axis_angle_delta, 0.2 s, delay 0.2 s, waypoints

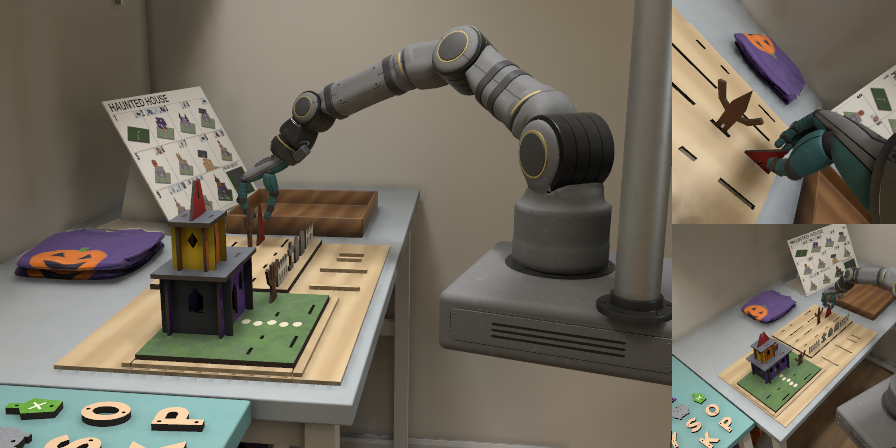R 638 -148 70, 0 0 -100, 96 29 0, 16, tips 13 25 104, 17 54 105, 4 54 106. Base. Camera -150 1154 415, 42 -87 -23, -90 -43 -1

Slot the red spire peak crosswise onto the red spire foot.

position: 0.0 0.0 -0.4; rotation: 0.55 -0.83 -0.08 0.6; gripper: 0.9; thumb: 0.0 0.4 0.0; index: 0.0 -0.4 0.0; middle: 0.0 -0.6 -0.1
base: 0.0 0.0 0.0
